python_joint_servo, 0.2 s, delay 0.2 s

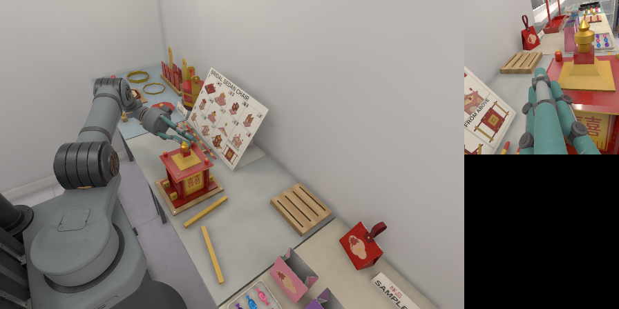R joints -62 0 79 64 -108 141 66, 453 266 929, 36 -93 -7, -79 -34 51, 17. Torso joints 720. Base. Camera 162 -339 1505, 45 56 -70, 80 -59 5
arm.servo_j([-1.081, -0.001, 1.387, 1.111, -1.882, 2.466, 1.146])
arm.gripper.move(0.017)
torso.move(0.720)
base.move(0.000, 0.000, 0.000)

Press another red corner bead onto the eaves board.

arm.servo_j([-1.081, -0.003, 1.384, 1.120, -1.878, 2.462, 1.154])
arm.gripper.move(0.027)
